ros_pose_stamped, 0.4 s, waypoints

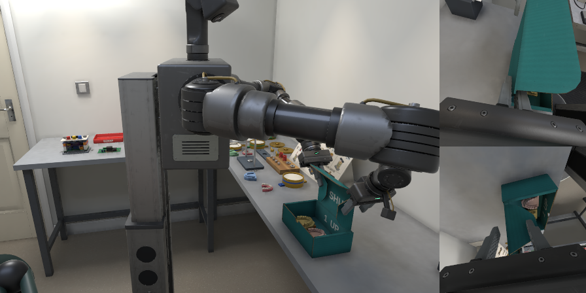R 520 -139 162, -10 53 -84, -98 -19 0, 52. L 497 53 158, 12 -70 -71, -99 -17 0, 7. Base. Camera 75 -910 624, 5 95 -32, 100 -5 0
right_pose: {position: {x: 0.5199, y: -0.1387, z: 0.1624}, orientation: {x: -0.740, y: 0.611, z: 0.216, w: 0.179}}
right_gripper: {position: 0.0516}
left_pose: {position: {x: 0.4971, y: 0.0533, z: 0.1578}, orientation: {x: 0.706, y: -0.596, z: 0.292, w: 0.247}}
left_gripper: {position: 0.0066}
base: {forward: 0.0000, left: 0.0000, turn_left: 0.000}

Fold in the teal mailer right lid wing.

right_pose: {position: {x: 0.5200, y: -0.0986, z: 0.1584}, orientation: {x: -0.714, y: 0.589, z: 0.292, w: 0.243}}
right_gripper: {position: 0.0118}
left_pose: {position: {x: 0.4977, y: 0.0536, z: 0.1579}, orientation: {x: 0.711, y: -0.591, z: 0.294, w: 0.243}}
left_gripper: {position: 0.0000}
